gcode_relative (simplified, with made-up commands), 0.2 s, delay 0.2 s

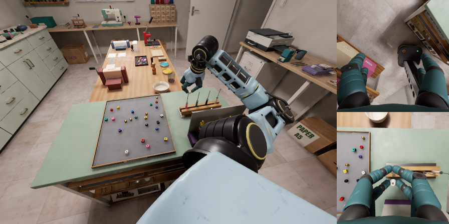R 310 -539 181, 28 -25 -93, -66 -76 0, 0, tips 19 -8 131, 19 6 130, -19 14 131, -19 -13 131. L 402 318 269, 0 0 -100, 0 -100 0, 112, tips 19 66 131, 19 -66 131, -19 -66 131, -19 66 131. Base. Head -54 46. Camera 99 -66 530, 40 -57 -72, -81 -58 0

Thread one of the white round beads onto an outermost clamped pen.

T1 G91 G1 X0.8 Y-1.3 Z-2.6 A0.0 B0.0 C0.0 S0.4
